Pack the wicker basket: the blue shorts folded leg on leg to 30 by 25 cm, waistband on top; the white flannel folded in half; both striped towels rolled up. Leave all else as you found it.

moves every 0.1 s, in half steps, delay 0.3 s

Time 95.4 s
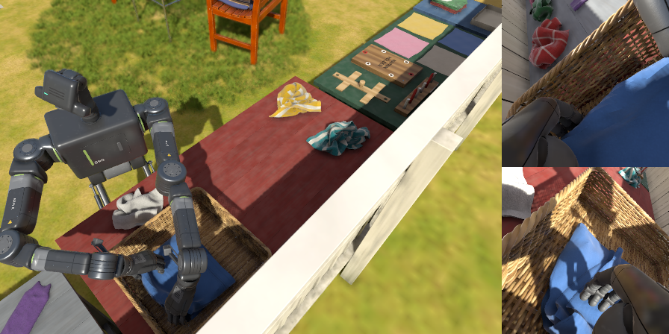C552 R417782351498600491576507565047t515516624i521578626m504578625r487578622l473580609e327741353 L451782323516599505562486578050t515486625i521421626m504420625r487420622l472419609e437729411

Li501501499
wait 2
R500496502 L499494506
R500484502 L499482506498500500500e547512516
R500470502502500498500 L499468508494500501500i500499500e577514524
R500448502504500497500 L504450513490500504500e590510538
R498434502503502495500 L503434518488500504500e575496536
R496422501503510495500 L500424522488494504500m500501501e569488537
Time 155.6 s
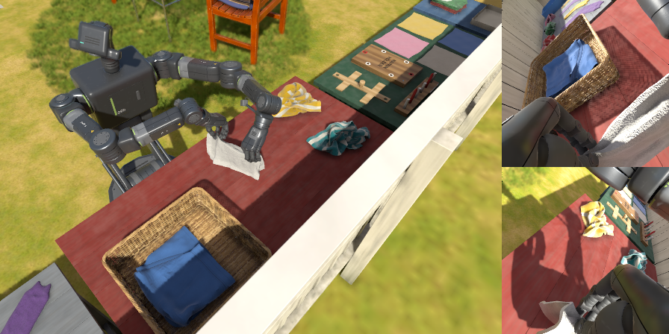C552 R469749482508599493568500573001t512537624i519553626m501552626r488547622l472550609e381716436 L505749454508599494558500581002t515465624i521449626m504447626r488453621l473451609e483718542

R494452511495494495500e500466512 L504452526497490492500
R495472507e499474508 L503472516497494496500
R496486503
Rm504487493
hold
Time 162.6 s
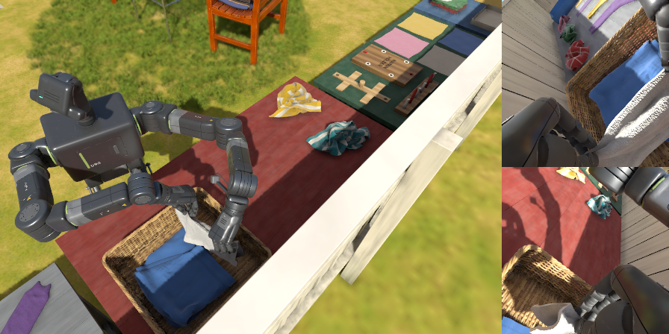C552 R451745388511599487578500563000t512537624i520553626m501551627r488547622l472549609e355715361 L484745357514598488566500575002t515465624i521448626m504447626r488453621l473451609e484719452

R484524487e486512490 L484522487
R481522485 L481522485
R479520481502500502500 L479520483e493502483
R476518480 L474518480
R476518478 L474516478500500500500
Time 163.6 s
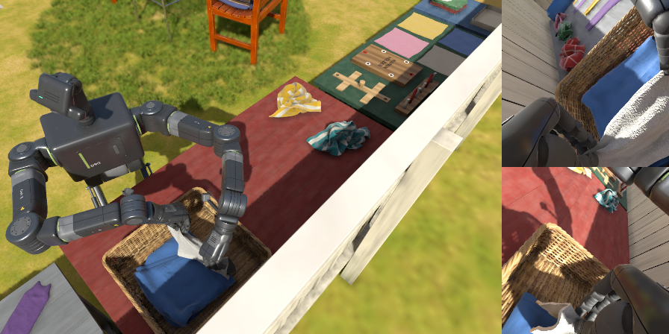C552 R443757380509599489577500563000t512537624i520553626m501551627r488547622l472549609e347723355 L476757349512599489566500575002t515465624i521448626m504447626r488453621l473451609e481723446

R474518478500500502500 L474516478500500500500
R474518480 L476518480
R476518478502500502500 L476518480502500500500
R476518480 L474518480
R476518478502498502500e483510495 L474516480502500498500
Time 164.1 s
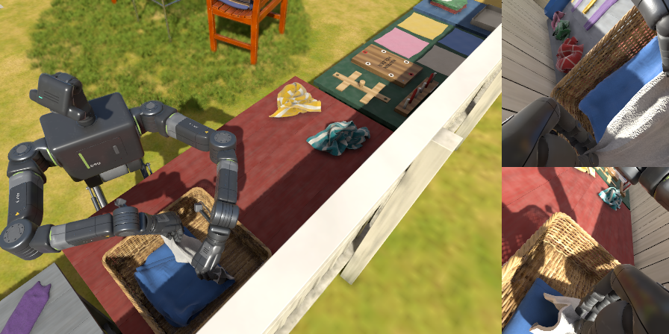C552 R437761374508599490577500564000t512537624i520553626m501551627r488547622l472549609e341727353 L470761343512599490566499575002t515465624i521448626m504447626r488453621l473451609e478725440

R476518480 L474518478502500498500
R476518478 L476516480
R476518480 L476518480504500499500
R476518478502500502500 L476518480
R476516480 L474518478504498497500
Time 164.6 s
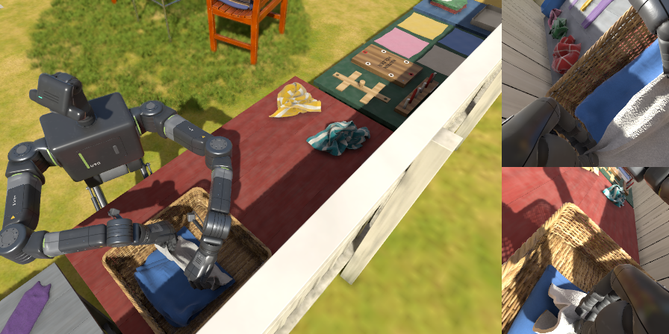C552 R432767368507599492576500565000t512537624i520553626m501551627r488547622l472550609e335730351 L464767337513599492566498575002t515465624i521448626m504447626r488453621l473451609e474727434

R474518478 L474518478
R474516480500498502500 L476516480
R476516480 L476516480502500500500t505462481
R478516479501500504500 L476516480504500499500e466498467
R476518478501500504500 L476516478504498497500
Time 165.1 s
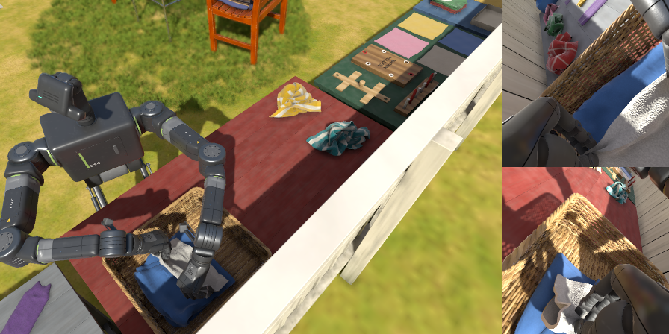C552 R426772362506600493576500565000t512537624i520553626m501551627r488547622l472549609e330734350 L459772332514599494565495576002t515465624i521448626m504448626r488453621l473451609e468729427

R476518478499500504500 L476514478504498497500
R476516480499498504500 L474514478
R478514479499500504500e491500497 L474516480504498497500
R478514479499498504500e492500499 L476514480
R479512481499500504500e492500499 L479512481504498497500
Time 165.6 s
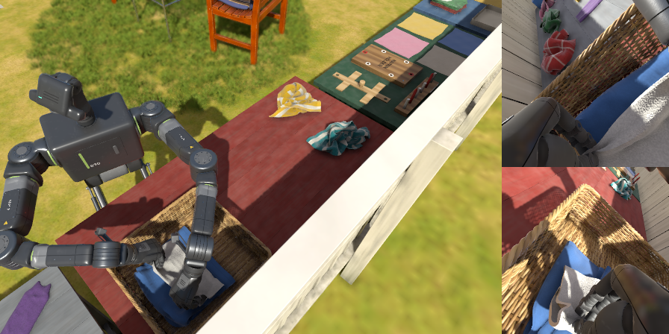C552 R422776357504600493575502566000t512537624i520553626m501551627r488547622l472549609e327736349 L455776327515599497564493576002t515465624i521448626m504448626r488453621l473451609e462729422

R481510485 L482510487
R488508490500500502500 L487508492
R493504495 L493504497
hold
hold
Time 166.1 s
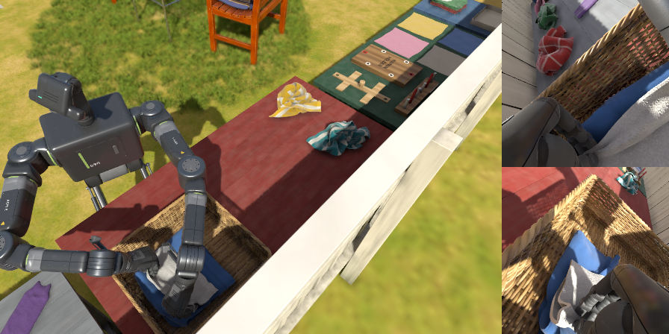C552 R417780352500600493575505566000t512537624i520553626m501551627r488547622l472549609e325736349 L449780322516599500563490577002t515465624i521448626m504448626r488453621l473451609e453730415

hold
hold
hold
R500498502
R503498504 L501498506
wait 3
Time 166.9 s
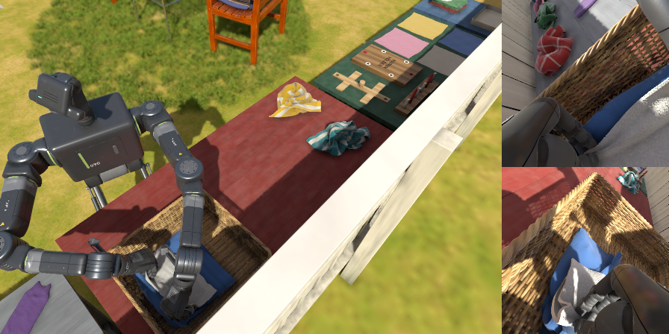C552 R416780352500600493574505567000t512537624i520553626m501551627r488547622l472549609e324737349 L449780321516599500563490577002t515465624i521448626m504448626r488453621l473451609e452730414

hold
Rt507538481m504487493 Lt505463482
R498496502t505526489i500488495m503495496r499507501l499506501 Lt503474489i499513494m500504496r499493501l498494501
Rt503501498i501508499m502511499r498519501l498516502 L498496502t501499498i500491500m499488499r499483502l497481501
Rt503483500i501519500m501519499r500525500l500523501 Lt500517500i500480500m500476501r499474501l498475500
Rt502478501i501522499m501521500r500517499l502522499 Lt500520501i499478499m500480500r500481499l501480499
Rt501480500i501517499m502515499r502509499l502513498 Lt500518501i500482499m500487500r501490499
Rt500492500i500507500m501507500r501506500l501506499 Lt500506500i500493499m500496499r501494499l502494499
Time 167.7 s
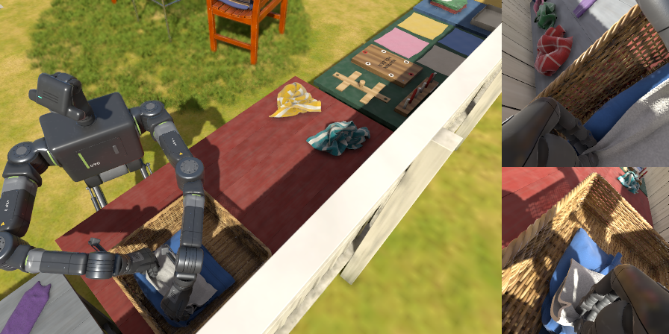C552 R416780352500600493574505567003t513537624i520556626m503555626r487555623l471556610e324737349 L449780321516599500563490577005t515464624i521445627m504444625r487445622l471444610e452730415

Rt500499500i500501500
Rr500503500l500501500 Li500501500
Ri500499500
hold
hold
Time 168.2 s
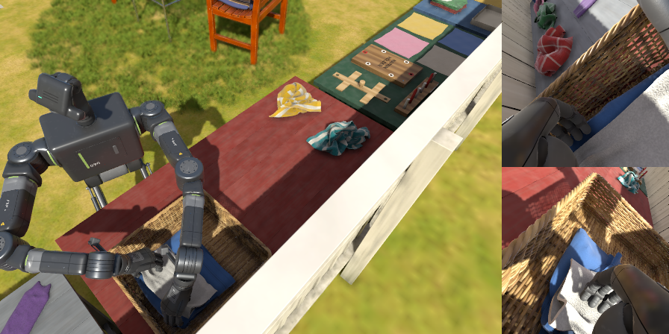C552 R416780352500600493574505567045t515517625i521577625m504576626r488576622l472578610e324737349 L449780321516599500563490577045t515483624i521423625m504424625r488424621l473421609e452730415

R500496502
hold
L499496504
hold
R498496502
L501496504
hold
R500496502
L498496502
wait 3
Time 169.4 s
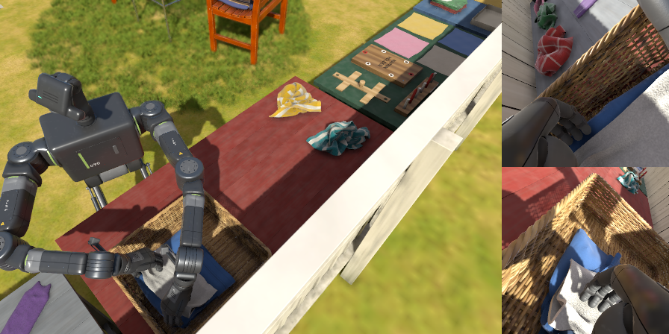C552 R416780352500600493574505567044t515517625i521576625m504576626r488576622l472578610e324736349 L449780321516599500563490577044t515483624i521424625m504424625r488424621l473421609e452730415

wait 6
R498484502 L499482506
R498466502 L499466508498498502500
R498444502500502500500 L502444510495498505500
R500432502502506498500 L502434514493498505500
R498434502504514497500 L505430517495494505500
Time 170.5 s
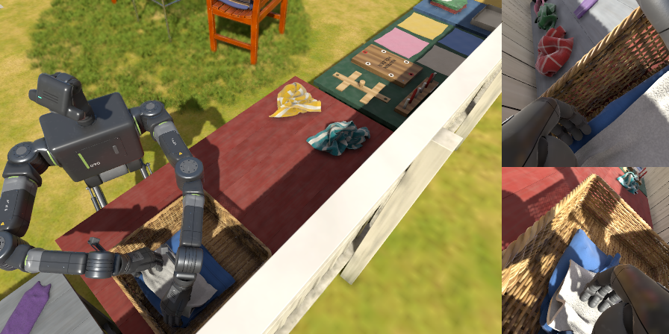C552 R416777352500600493574505567044t515517625i521576625m504576626r488576622l472578610e324735349 L449777321516599500563490577044t515483624i521424625m504423625r488423621l473421609e453729415

R494440501504522497500e485468496 L508436523497490505500
R488450500504528499500 L511442529499486506500
R484452499502532500500 L514446536499484504500e541472536
R478456500504534499500 L517448542499482504500e543470541
R474458500504534499500 L520452545499484504500e542472544
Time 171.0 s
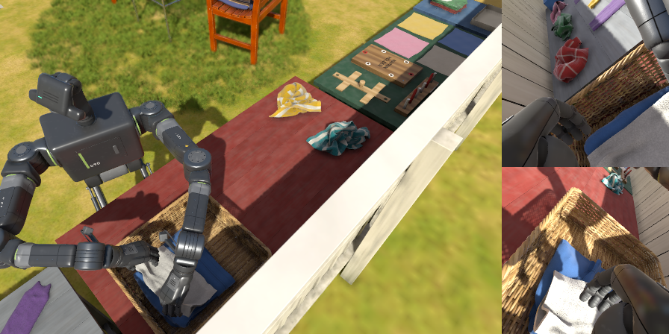C552 R415763352501600495582502557044t515517625i521576625m504576626r488576622l472578610e322728348 L450763325512599497559496581044t515483624i521424625m504423625r488423621l473421609e461723421

R469464499504534499500 L522460549499484504500
R469466499502534500500 L524460549499484504500
R470472501502534500500 L525468551501484504500
R472474503504534499500 L524470549501484504500
R474478502504534499500 L522478547501484504500
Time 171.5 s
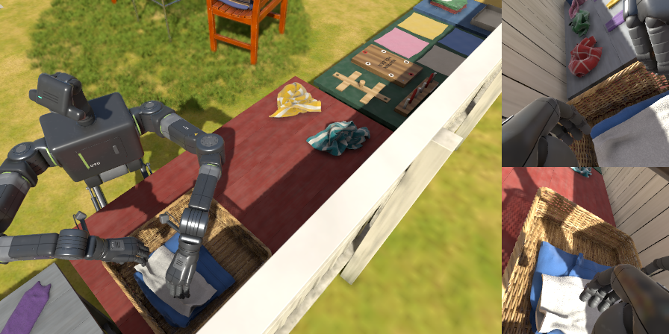C552 R410755351500600497594501534044t515517625i521576625m504576626r488576622l472578610e314723348 L454753334509600497548498588044t515483624i521424625m504423625r488423621l473421609e470718430

R476484504502534500500 L519482543499486504500
R479486506502534500500 L519486541501488504500
R481488505500534500500 L519486541500490502500
R480488503500534500500e477480506 L517488542500490502500
R481490505500534500500e481476507 L517488542500490502500e519492539
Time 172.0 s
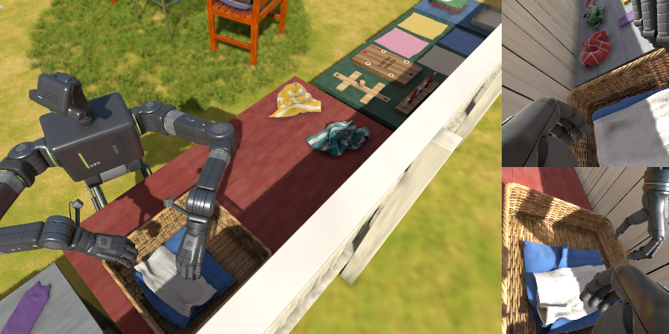C552 R404750351500600500600500507044t515517625i521576625m504576626r488576622l472578610e304720349 L460748345506600497537500593044t515483624i521424625m504423625r488423621l473421609e478715442

R481490505500534500500 L517488542501490504500e517490538
R481488507500534500500 L517488542500490502500
R481490507500534500500 L517492542502490502500
R483492505500534502500 L517492540502490502500
R483492505500534500500 L517490540501490504500
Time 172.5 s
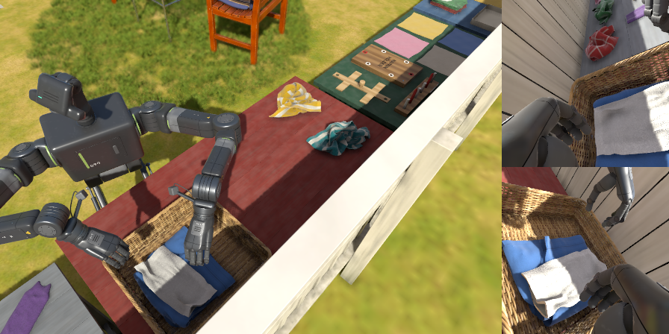C552 R399748352500600500598500478044t515517625i521576625m504576626r488576622l472578610e299715350 L464745354504600498529501596044t515483624i521424625m504423625r488423621l473421609e483714452

R483492505500534500500 L517492540500490502500
R483492509500534500500 L517492542500492502500
R483492509500534500500 L515492540500492502500
R483494509500534500500 L515494540500490502500
R483496507500532500500 L515496540500490502500
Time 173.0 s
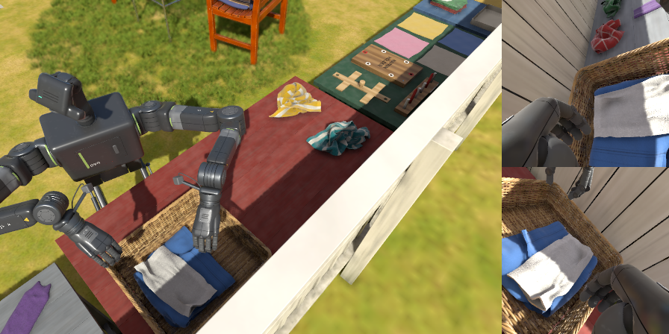C552 R395746353500600500586500449044t515517625i521576625m504576626r488576622l472578610e296710352 L468744365503600499520500598044t515483624i521424625m504423625r488423621l473421609e487714463

R485496507500532502500e509480503 L515496538502490502500
R485498509500530502500e509480505 L514496536502492502500
R489496508498524500500 L509496529500494502500
R491500506500518500500 L508498521500494502500
L502494510e500492512
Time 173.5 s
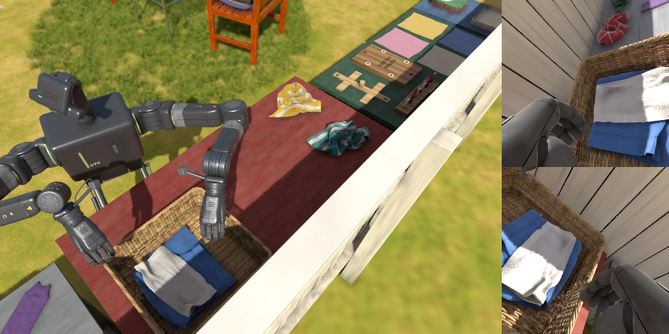C552 R392745355500600500571500430044t515517625i521576625m504576626r488576622l472578610e297708352 L472743373501600500513500599044t515483624i521424625m504423625r488423621l473421609e489714471

R496498503 Le499490504
hold
hold
hold
hold
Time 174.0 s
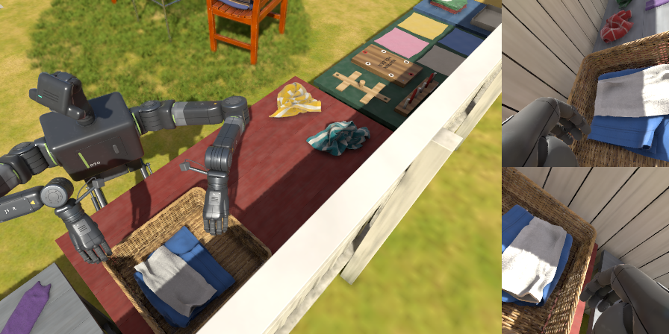C552 R390745356500600500563500423044t515517625i521576625m504576626r488576622l472578610e298705353 L473743377500600500510500600044t515483624i521424625m504423625r488423621l473421609e489714475

hold
L496496501
hold
R498498500
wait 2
B500501500
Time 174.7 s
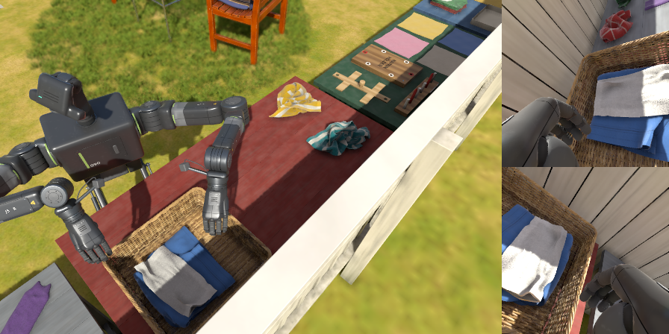C552 R390745356500600500564500423044t515517625i521576625m504576626r488576622l472578610e298705353 L473743376500600500510500600044t515483624i521424625m504423625r488423621l473421609e489714475

B498505501
B496511503
B493518504
B491524505
B488530507
L503498504 B486535508
B484540509
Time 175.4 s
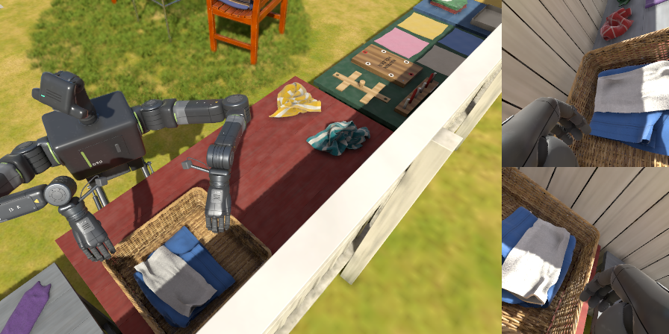C552 R393745358500600501564500423044t515517625i521576625m504576626r488576622l472578610e301705355 L476743380500600500509500600044t515483624i521424625m504423625r488423621l473421609e492714479

B482546510
B480550512
B478555513
B477558514
B476562515
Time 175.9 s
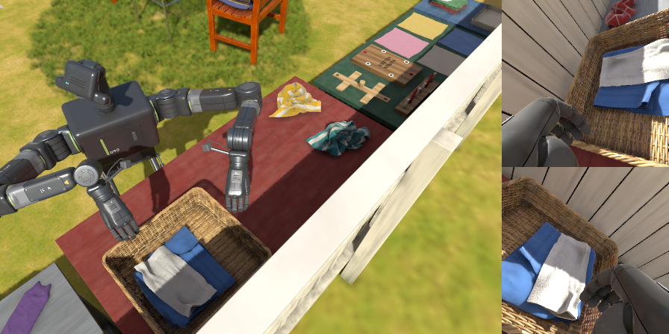C552 R409745376500600500566500425044t515517625i521576625m504576626r488576622l472578610e317705370 L491743399500600500506500600044t515483624i521424625m504423625r488423621l473421609e504714498

B475565515
B473567515
B472570516
B472570517
B472571517
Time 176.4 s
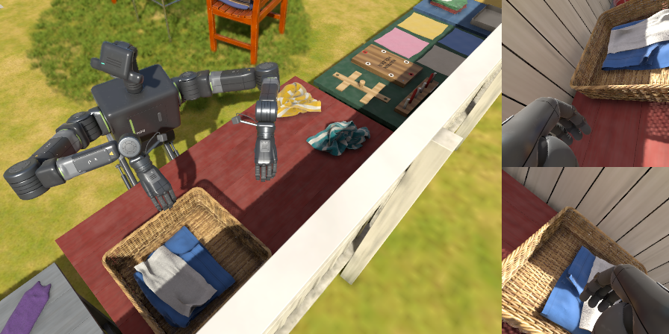C552 R434745404500600500570500429044t515517625i521576625m504576626r488576622l472578610e342705393 L515743432500600500501500600044t515483624i521424625m504423625r488423621l473421609e523714531

B471572517
B471573516
B471573517
B472571516
B472568516
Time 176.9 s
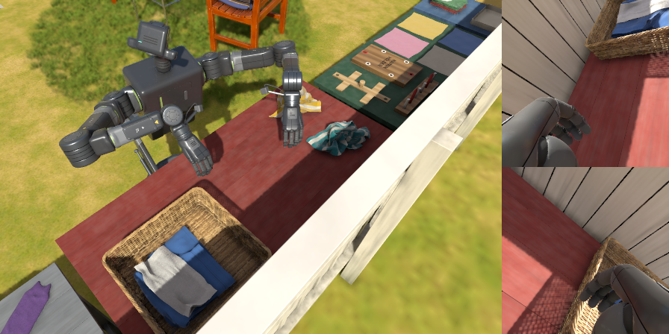C552 R462745440500600500574500433044t515517625i521576625m504576626r488576622l472578610e371705424 L541743472500600500495500600044t515483624i521424625m504423625r488423621l473421609e543714572

B473568516
B474564515
B476562514
B477558513
B479554513
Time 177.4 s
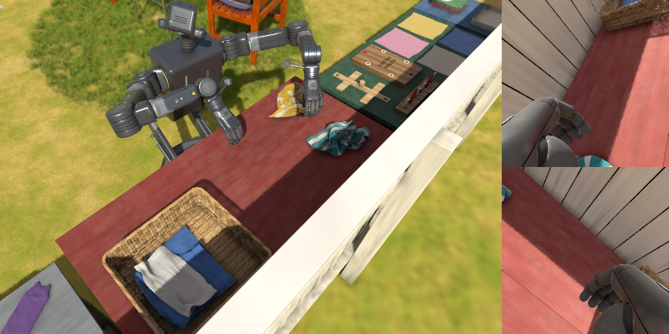C552 R487745477500600500578500437044t515517625i521576625m504576626r488576622l472578610e397705456 L564743514500600500489500599044t515483624i521424625m504423625r488423621l473421609e560714613

B480550512
B482545511
B484540509
B487534508
B489529506
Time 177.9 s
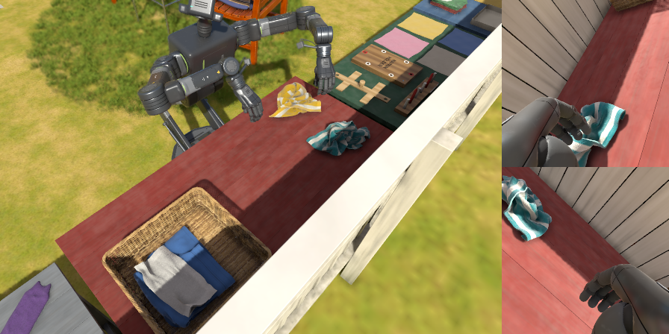C552 R507745508500600500581500441044t515517625i521576625m504576626r488576622l472578610e418705483 L582743549500600500485500599044t515483624i521424625m504423625r488423621l473421609e573714648

B491523505
B493517504
B496511503
hold
hold
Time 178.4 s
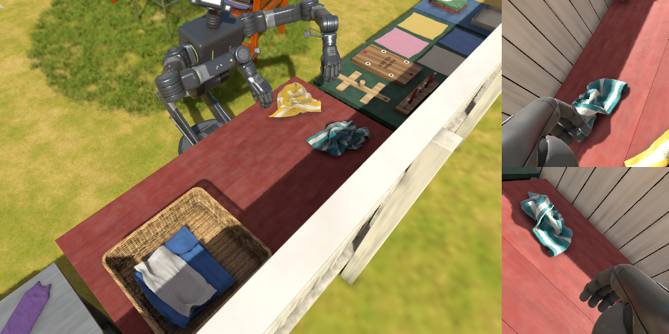C552 R517745528500600500582500443044t515517625i521576625m504576626r488576622l472578610e429705500 L591743570500600500482500598044t515483624i521424625m504423625r488423621l473421609e580714670

hold
hold
hold
hold
hold
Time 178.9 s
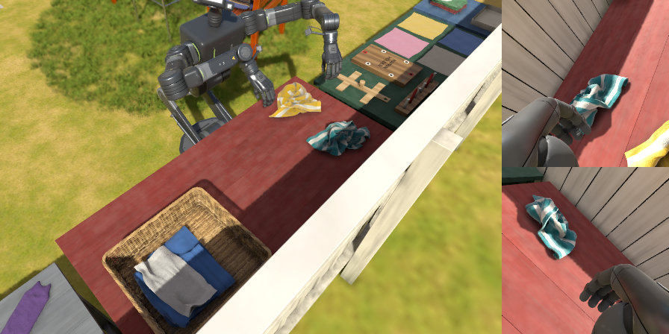C552 R518745529500600500583500444044t515517625i521576625m504576626r488576622l472578610e430705501 L592743572500600500482500598044t515483624i521424625m504423625r488423621l473421609e580714671

hold
hold
R501500504500502500500t500496500i500505500m500505500r500505500l500505500 L498502500500504500500t500504500i500496500m500496500r500496500l500496500
R504500510500504500500t500495500 L498508498500510500500
R511504518500506500500 L498516498500520500500
R514510524500508500500r500502500 L497524496500526500500
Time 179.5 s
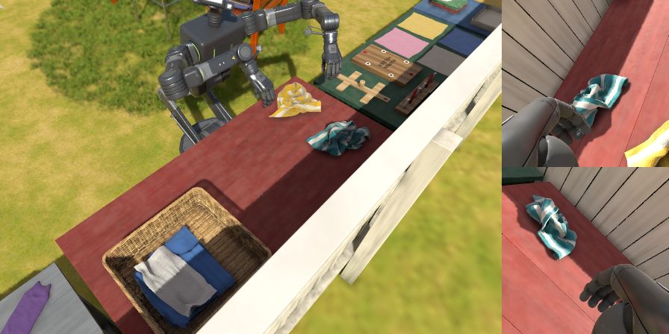C552 R518745530500600500583500444044t515517625i521576625m504576626r488576622l472578610e431705501 L592743573500600500482500598044t515483624i521424625m504423625r488423621l473421609e580714671

R519516527500510500500l500501500 L495530497500532500500
R519522527500510500500 L495534495500534500500
R519526529500510498500 L495536495500534500500
R517530530500510500500 L495538495500532500500
R517534530500512500500 L493542497500534500500
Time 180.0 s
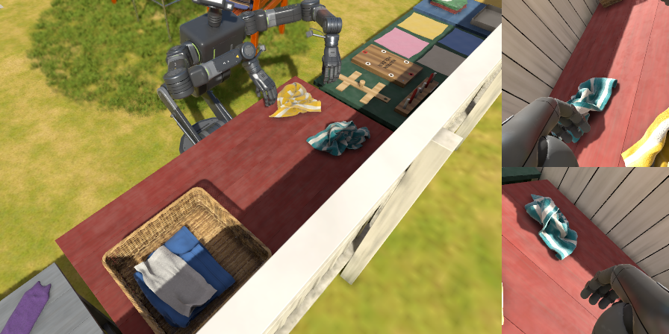C552 R522748534500600500579500439054t515512625i521581625m504581626r488582622l472584610e439704503 L592748572500600500501500600052t515487624i521420625m504419625r487420621l473417609e581718670

R519538529500512500500 L493542497498534500500
R519542529500510498500 L495544495498534500500
R519544529500510500500e549510516 L495546495500532500500e503518479
R517548530500510500500e549512516 L493548495500534500500
R519546529500512500500e549514516 L493548495500534500500
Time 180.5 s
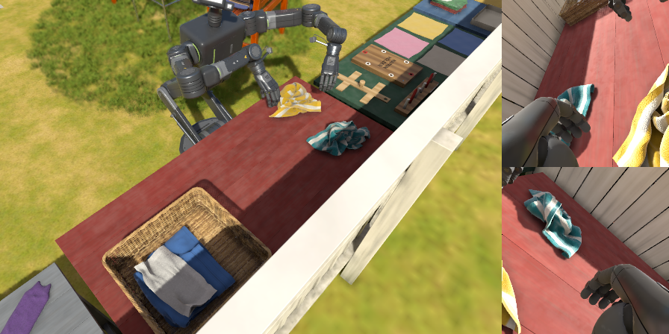C552 R526755541500600500574500432054t515512625i521581625m504581626r488582622l472584610e448705505 L591757571500600500526500597052t515487624i521420625m504419625r487420621l473417609e582723667

R519552529500512500500e554522519 L493550495500532500500
R521556531500514500500 L493552495500530500500
R522566533500514500500 L493556495500526500500
R519572531500514498500 L493558495500524500500
R514574522500512498500 L493562497500520498500
